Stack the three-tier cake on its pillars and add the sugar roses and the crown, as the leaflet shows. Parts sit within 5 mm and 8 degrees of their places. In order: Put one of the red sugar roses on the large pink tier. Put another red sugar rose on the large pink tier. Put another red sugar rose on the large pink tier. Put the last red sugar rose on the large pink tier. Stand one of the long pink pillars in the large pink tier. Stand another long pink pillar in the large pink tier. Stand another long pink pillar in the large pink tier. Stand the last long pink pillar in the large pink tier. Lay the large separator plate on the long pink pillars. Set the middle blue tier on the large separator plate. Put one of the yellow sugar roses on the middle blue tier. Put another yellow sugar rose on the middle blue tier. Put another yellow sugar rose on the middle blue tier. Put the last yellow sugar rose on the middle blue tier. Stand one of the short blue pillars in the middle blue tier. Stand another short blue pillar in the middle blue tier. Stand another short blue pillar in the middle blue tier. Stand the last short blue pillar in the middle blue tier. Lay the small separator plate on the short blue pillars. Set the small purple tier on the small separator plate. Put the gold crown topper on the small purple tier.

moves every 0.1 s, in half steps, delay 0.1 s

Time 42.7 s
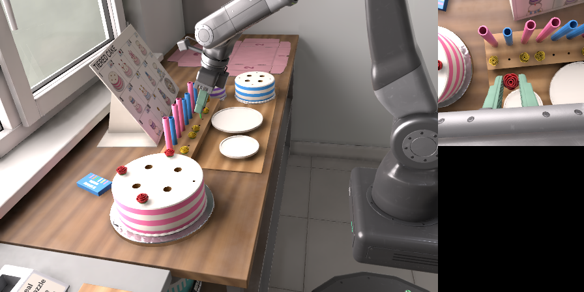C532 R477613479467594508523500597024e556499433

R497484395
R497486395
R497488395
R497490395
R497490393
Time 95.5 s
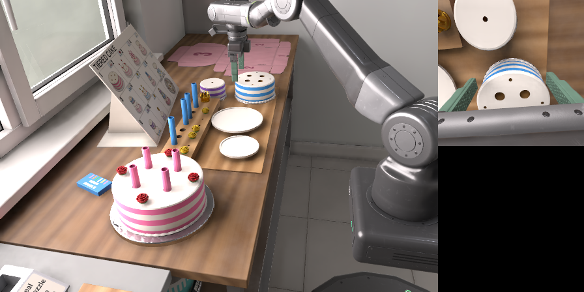C532 R507632581500600500523500597110e542548498

R501562498
R503558497
R503546497
R509526495
R513508494
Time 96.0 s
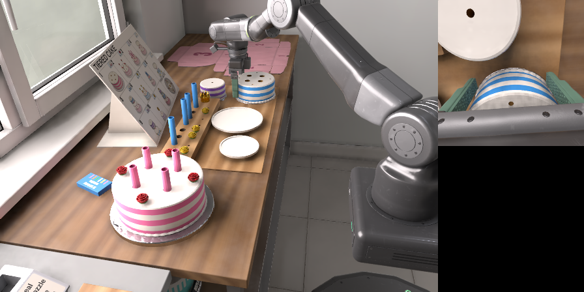C532 R508646581500600500523500597110e541553500

R513494496
R515494494
R517494493
R517494495
R517494495
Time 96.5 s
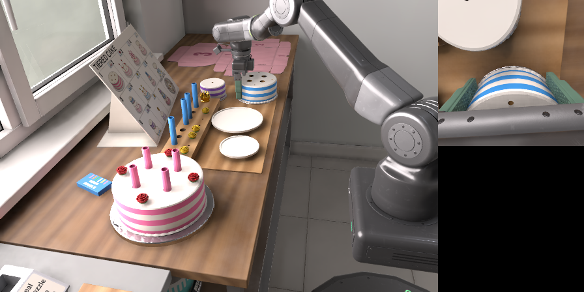C532 R511645580500600500523500597110e542550500

R517494495
R517494495
R517494495
R517494495
R517494495
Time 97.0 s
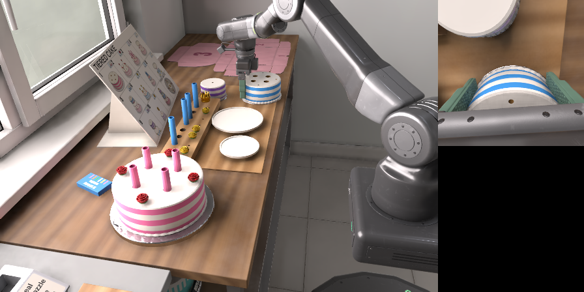C532 R514644579500600500523500597110e544548499

R517494495
R517494495
R517494495
R517496495
R515494496
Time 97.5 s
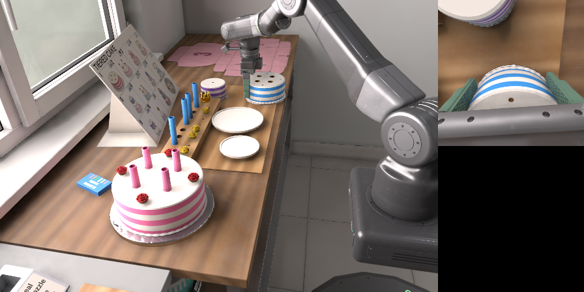C532 R518644578500600500523500597110e546545499

R515494496
R517494493
R517494493
R515496496
R515496496
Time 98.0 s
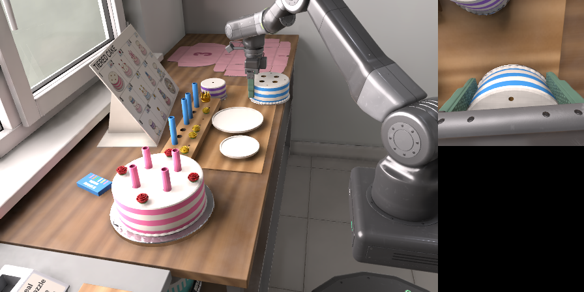C532 R522643577500600500523500597110e548543498

R515496496
R515496496
R515496494
R513496494
R509496495
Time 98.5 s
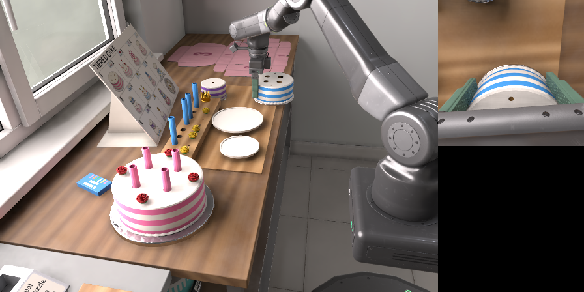C532 R525643577500600500523500597110e550541498

hold
hold
hold
R498478499
R494458500
R490440501500500500500
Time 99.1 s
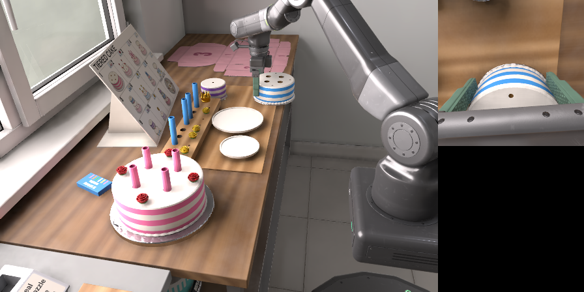C532 R525640577500600500523500597110e550540498

R487434499
R478432488
R465438472
R450458448
R439482426
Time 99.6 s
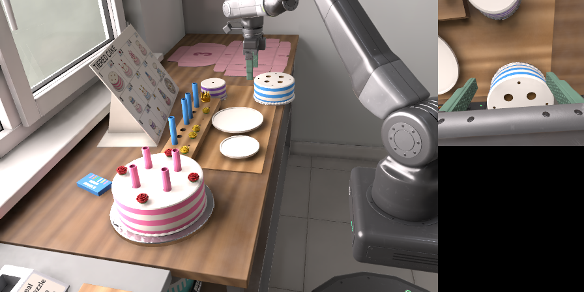C532 R517624571500600500523500597110e549532490

R434496415
R434502415
R434508415
R434512415
R436516414
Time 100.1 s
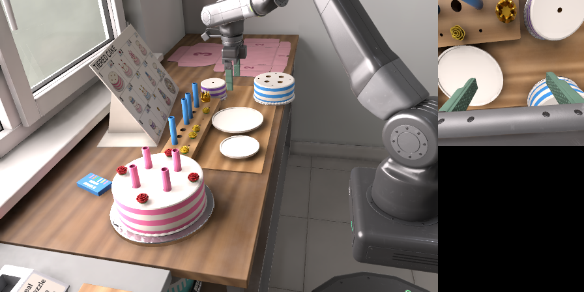C532 R501625551500600500523500597110e543526479

R439522416
R443534423
R450544435
R471550458
R491546482
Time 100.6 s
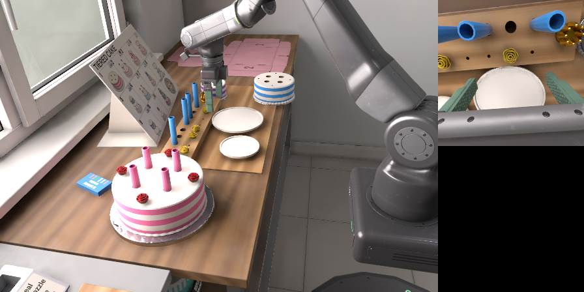C532 R485634532500600500523500597110e534525470

R501526496
R499508498
hold
hold
R501514498
R505532496
